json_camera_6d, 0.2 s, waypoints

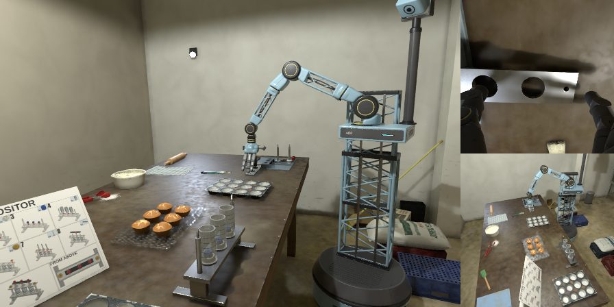R 156 96 2130, 3 98 20, -34 20 -92, 152, tips 0 -90 176, 30 124 157, 0 87 178, -30 125 157. Base. Camera 566, -3 -98 -20
{"arm": {"position": [0.156, 0.096, 2.130], "rotation": [0.940, 0.037, -0.340, -0.340, 0.200, -0.919], "gripper": 0.152, "thumb": [0.000, -0.090, 0.176], "index": [0.030, 0.124, 0.157], "middle": [0.000, 0.087, 0.178], "ring": [-0.030, 0.125, 0.157]}, "base": [0.000, 0.000, 0.000]}

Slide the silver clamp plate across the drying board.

{"arm": {"position": [0.156, 0.108, 2.133], "rotation": [0.940, 0.039, -0.339, -0.340, 0.193, -0.920], "gripper": 0.152, "thumb": [0.000, -0.090, 0.176], "index": [0.030, 0.125, 0.158], "middle": [0.000, 0.087, 0.178], "ring": [-0.030, 0.125, 0.157]}, "base": [0.000, 0.000, 0.000]}
